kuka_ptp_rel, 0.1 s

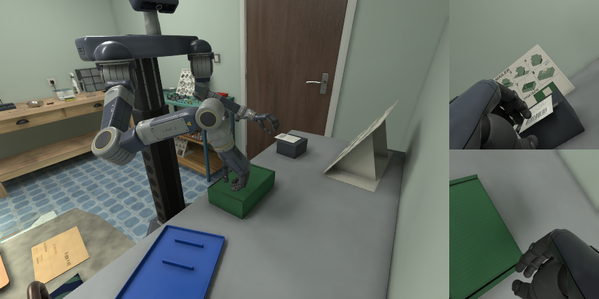R joints 34 60 -63 77 59 -88 3, 535 -156 922, -35 -7 -93, 81 48 -34, 10, tips 15 35 124, 21 59 125, 4 60 125, -13 60 122, -27 62 109. L joints -44 -53 55 93 -13 32 52, 384 411 871, 72 -9 -69, -69 8 -72, 24, tips 14 -28 124, 21 -66 125, 4 -66 125, -12 -67 121, -27 -69 109. Torso joints 598. Base. Camera 883 -583 1305, -58 68 -44, 77 63 -5

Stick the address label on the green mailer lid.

R: GRIP(10.3)
L: PTP_REL {A1 -1.29, A2 1.10, A3 0.49, A4 -0.79, A5 -0.12, A6 -0.72, A7 -0.28}
L: GRIP(24.0)
